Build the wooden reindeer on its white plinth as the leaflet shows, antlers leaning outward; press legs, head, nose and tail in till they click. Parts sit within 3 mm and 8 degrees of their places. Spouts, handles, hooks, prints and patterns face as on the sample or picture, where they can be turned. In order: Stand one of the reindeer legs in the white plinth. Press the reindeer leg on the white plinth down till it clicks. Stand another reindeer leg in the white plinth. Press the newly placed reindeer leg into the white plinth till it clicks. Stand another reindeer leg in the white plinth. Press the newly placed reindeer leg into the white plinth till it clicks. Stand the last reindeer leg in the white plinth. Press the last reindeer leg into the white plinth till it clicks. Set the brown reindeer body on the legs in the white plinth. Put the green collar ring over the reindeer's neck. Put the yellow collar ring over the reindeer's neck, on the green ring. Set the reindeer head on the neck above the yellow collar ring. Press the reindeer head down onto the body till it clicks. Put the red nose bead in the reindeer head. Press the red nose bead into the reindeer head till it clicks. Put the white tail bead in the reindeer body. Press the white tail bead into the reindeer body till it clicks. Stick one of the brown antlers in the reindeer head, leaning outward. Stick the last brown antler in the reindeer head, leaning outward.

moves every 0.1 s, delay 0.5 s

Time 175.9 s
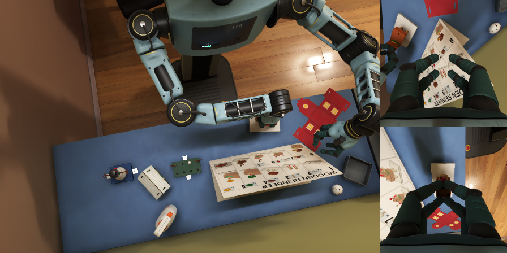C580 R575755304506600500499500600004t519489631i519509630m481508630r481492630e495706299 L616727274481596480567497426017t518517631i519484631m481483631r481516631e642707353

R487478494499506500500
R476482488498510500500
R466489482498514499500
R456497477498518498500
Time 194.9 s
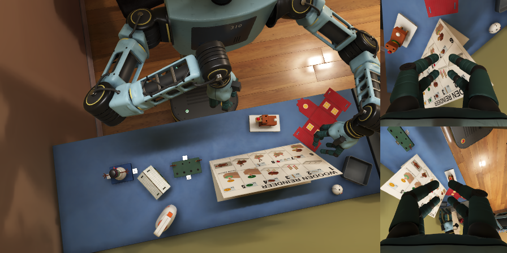C580 R528690305525597492533499594015t518485631i519516631m481516631r481485631e447670295 L616727274481596480567497426017t518517631i519484631m481483631r481516631e642707353

B497485500
B494469500
B491455500
B489447500
B488445500
B489449500
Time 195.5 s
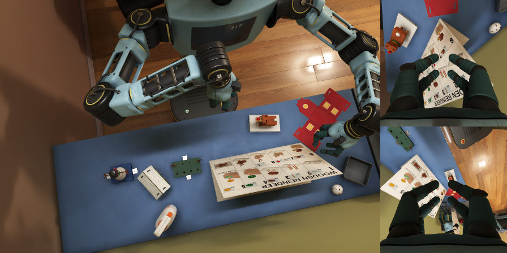C580 R528690305524597493533499594015t518485631i519516631m481516631r481485631e447670295 L616727274481596480567498426017t518517631i519484631m481483631r481516631e641707353

B491460500
B495475500
hold
hold
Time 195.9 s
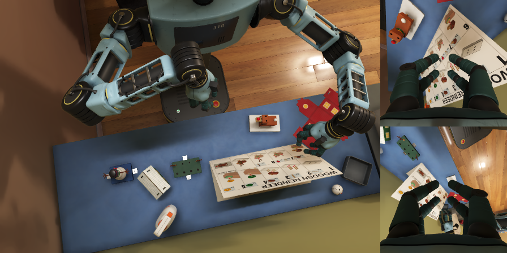C580 R510690305525597493533499594015t518485631i519516631m481516631r481485631e429671295 L598727274482596480567497426017t518517631i519484631m481483631r481516631e624707352

hold
hold
hold
hold
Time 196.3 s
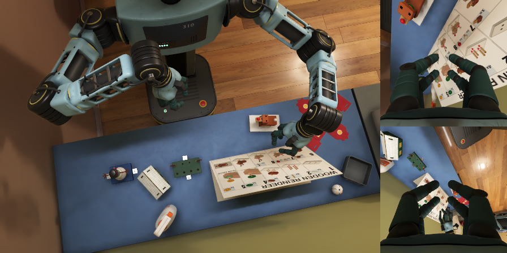C580 R491690306525596493533499594015t518485631i519516631m481516631r481485631e412670295 L579727275482596480567497426017t518517631i519484631m481483631r481516631e606707353

hold
hold
L495501500500501500500
L487503500500503500500
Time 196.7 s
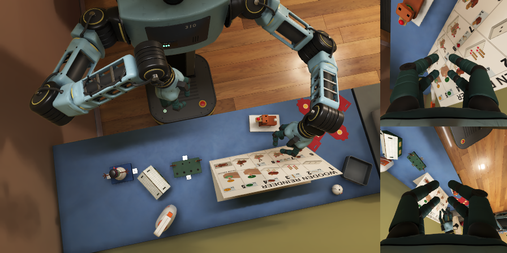C580 R493690305524597493533499594015t518485631i519516631m481516631r481485631e412670295 L581727275481596480567498426017t518517631i519484631m481483631r481516631e607707353

L474507498500505500500
L463511497500507500500
L452515497501510500500
L445518497501512500500
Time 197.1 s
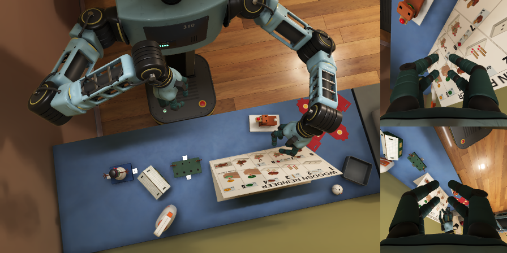C580 R493690305525597493533499594015t518485631i519516631m481516631r481485631e412670295 L581727275481596480567497426017t518517631i519484631m481483631r481516631e607707353

L441519498501512500500
L439520498500512501500
L439521498500512501500
L440523497500512501500
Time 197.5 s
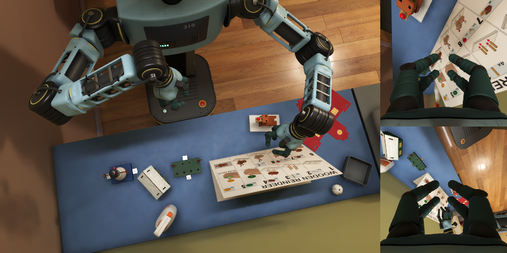C580 R493690305525597493533499594015t518485631i519516631m481516631r481485631e412670295 L572730274480596481562497422017t518517631i519484631m481483631r481516631e604709349

L442524496500512501500
L443526494500512501500
L444528491500512501500
L445530489500511501500
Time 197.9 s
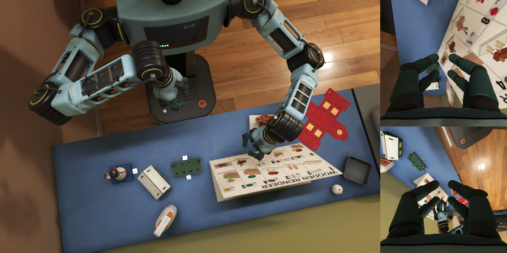C580 R493690305525597493533499594015t518485631i519516631m481516631r481485631e412670295 L551737273478596485550498413017t518517631i519484631m481483631r481516631e596714342

L448532486500510502500
L451533484499510502500
L458532484499509502500
L466528485499507501500
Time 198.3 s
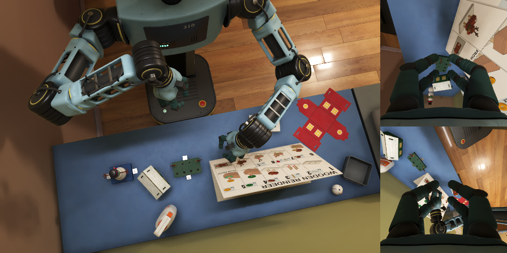C580 R493690305525597493533499594015t518485631i519516631m481516631r481485631e412670295 L531746271475596490537499407017t518517631i519484631m481483631r481516631e586718334

L477522489499504501500
L486515493499502500500
L494508497499501500500
hold
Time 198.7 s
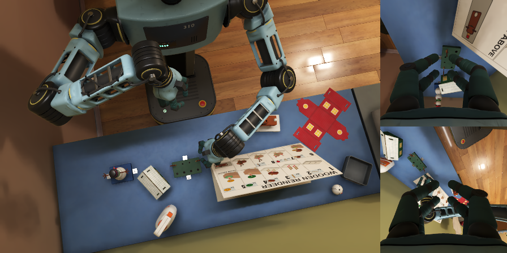C580 R492690305525597493533499594015t518485631i519516631m481516631r481485631e412670295 L515756267473596493526501403017t518517631i519484631m481483631r481516631e576720329

hold
hold
hold
hold
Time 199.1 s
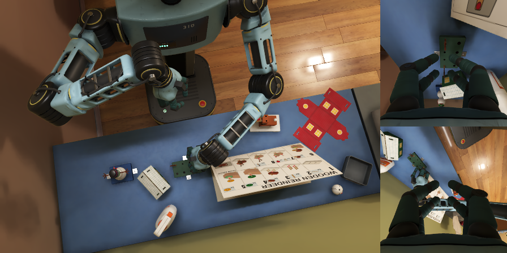C580 R492690305525597493533499594015t518485631i519516631m481516631r481485631e412670295 L505765262472596495519501402017t518517631i519484631m481483631r481516631e567721325

hold
L501502501
L501505500
L501510500
L501514500
L500517501
L500517501
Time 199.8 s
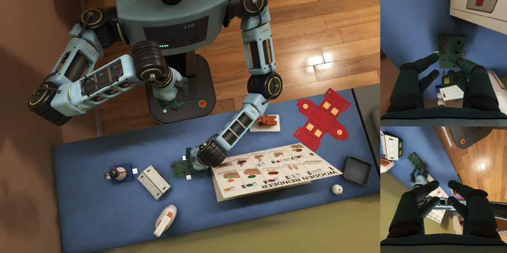C580 R492690305525597493533499594015t518485631i519516631m481516631r481485631e412670295 L505765262472596495519500402017t518517631i519484631m481483631r481516631e567721325

L500515501
L501513501
L500510501
L500507501
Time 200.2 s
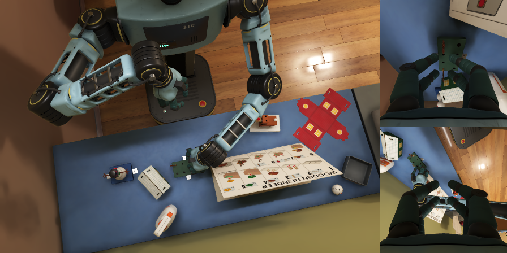C580 R492690305525597493533499594015t518485631i519516631m481516631r481485631e412670295 L505769262472596495519500402017t518517631i519484631m481483631r481516631e566723326

L500504501
hold
hold
hold
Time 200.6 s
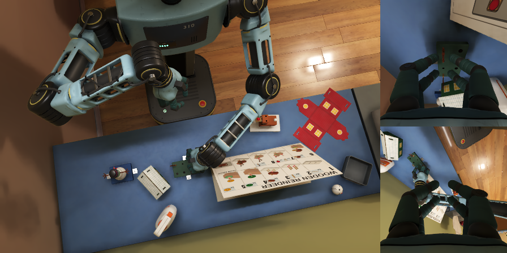C580 R492690305525597493533499594015t518485631i519516631m481516631r481485631e412670295 L505774262472596495519500402017t518517631i519484631m481483631r481516631e566724327

hold
L500499501500500501500
hold
hold
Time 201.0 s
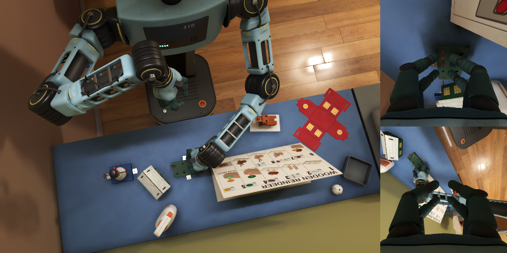C580 R492690305525597493533499594015t518485631i519516631m481516631r481485631e412670295 L505776262472596495519500402017t518517631i519484631m481483631r481516631e565724327

hold
L500500501t500496500i500505500m500506500r500495500
L500501502
Lt500495500i500505500r500495500
Lt500495500i500505500m500506500r500495500
Lt500495500i500505500m500506500r500495500
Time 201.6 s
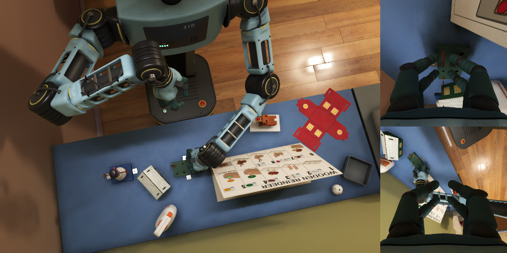C580 R492690305525597493533499594015t518485631i519516631m481516631r481485631e412670295 L505776262471596495519500402017t518517631i519484631m481483631r481516631e566725327

Lt500495500i500505500m500506500r500495500
Lt500495500i500505500m500505500r500495500
Lt500498499i500505498m500504498r500496498
Lt500495497i500510495m500508495r500492496
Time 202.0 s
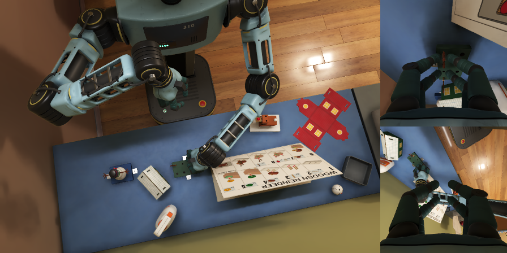C580 R492690305525597493533499594015t518485631i519516631m481516631r481485631e412670295 L505776262471596495519500402008t518512631i519488631m481489631r481511631e566725327

Lt500493495i500514492m500512492r500488493
Lt500492496m500512494
Lt500491496i500513494m500512494r500488494
hold
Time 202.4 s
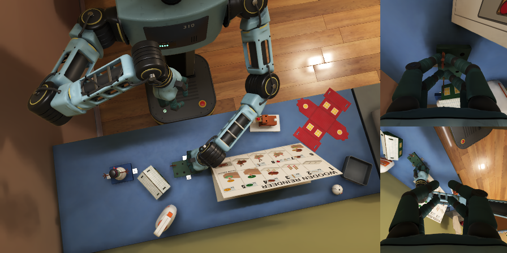C580 R492690305525597493533499594015t518485631i519516631m481516631r481485631e412670295 L505776262471596495519500402001t518508632i519491632m481494632r481507632e566725327

hold
L500497501
L500495501
L500490501
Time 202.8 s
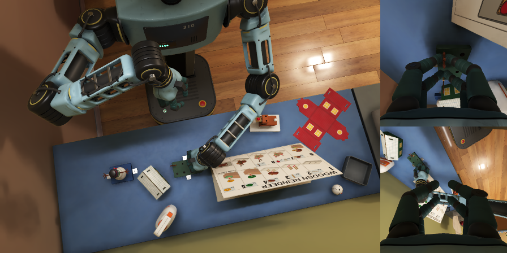C580 R492690305525597493533499594015t518485631i519516631m481516631r481485631e412670295 L505776262471596495519500402000t518508630i519493630m481495630r481506630e566725327

L501484501e500498499
L502477502500499499500
L505471504500498499500
L511468509501494499500t500499500i500504498m500509497r500492497
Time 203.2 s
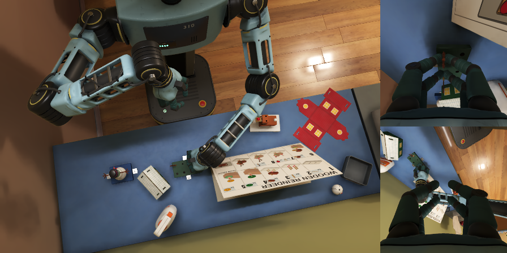C580 R492690305525597493533499594015t518485631i519516631m481516631r481485631e412670295 L505776262471596495519500402000t518508630i519492631m481494630r481506630e566725327

L519468515501490499500t500500501i500502499m500505498r500496498
L527471521502486498500t500499500i500503499m500507498r500494498
L534475525503482498500t500497499i500506498m500508497r500492497
L538478527504480497500t500495498i500508497m500510496r500490496
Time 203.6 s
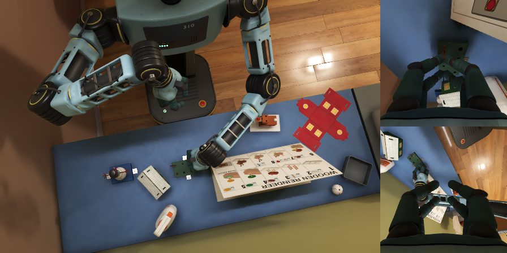C580 R492690305525597493533499594015t518485631i519516631m481516631r481485631e412670296 L505770262472596494520500402000t518505629i519496629m481494630r481506630e566724327

L540480527504479497500t500494498i500510496m500511495r500489495
L540482527504478497500t500493497i500511494m500513494r500488494
L531486521503483498500i500512494r500487494
L518493512502490499500t500498499i500504498m500505498r500495498
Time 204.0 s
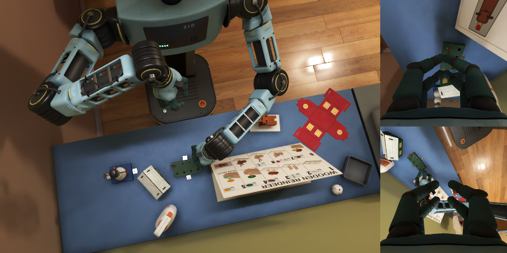C580 R492690305525597493533499594015t518485631i519516631m481516631r481485631e412670295 L512760267474596492532501405000t518507630i519495630m481494631r481507631e573722329

Lt500499499i500503498m500504498r500496498
hold
Li500503498
L498500500500501500500t500499500i500502499m500503498r500497498
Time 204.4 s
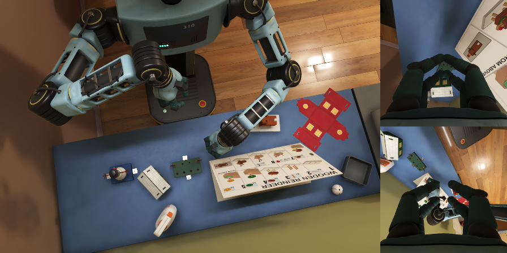C580 R492690305525597493533499594015t518485631i519516631m481516631r481485631e412670296 L526753276479597489555503416000t518506630i519495631m481495631r481506631e584722335

L495501499499503500500t500503500i500497500m500497499r500502499
L490502497499506501500t500508501i500491501m500491500r500508500
L483504494499510501500t500510501i500489501m500489501r500510501
L475506491499514501500m500491501r500509501
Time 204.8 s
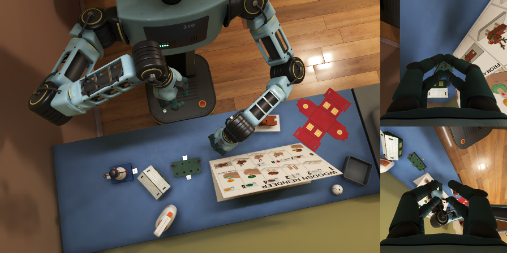C580 R492690305525597493533499594015t518485631i519516631m481516631r481485631e412670295 L529752277480597490559503419000t518507630i519494630m481494631r481507631e587722338

L469509488498517501500i500495500r500505500
L465513485497519502500t500501500r500502500
L464517480497519503500
L466520477497518502500t500499500i500501500r500499500
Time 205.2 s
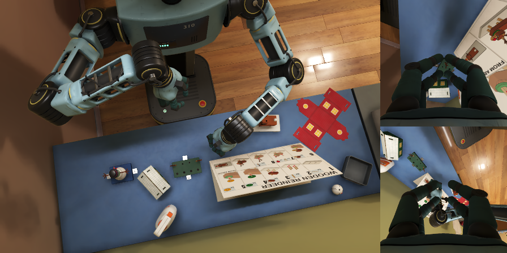C580 R493690305525597493533499594015t518485631i519516631m481516631r481485631e412670295 L526753276479597490554503416010t518514631i519488631m481488631r481512631e586722336

L470521475497515502500m500501500
L477519478497511502500
L485516484498507501500
L492510491
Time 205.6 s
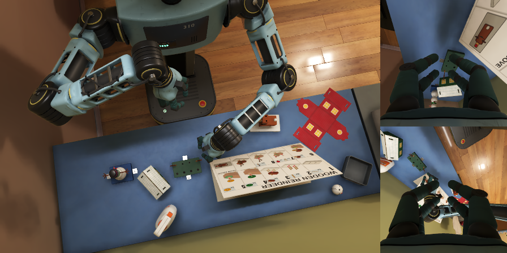C580 R492690305525597493533499594015t518485631i519516631m481516631r481485631e412670295 L514757271475597493535502406018t518517631i519483631m481483632r481517631e577722330

L496505496
hold
hold
hold
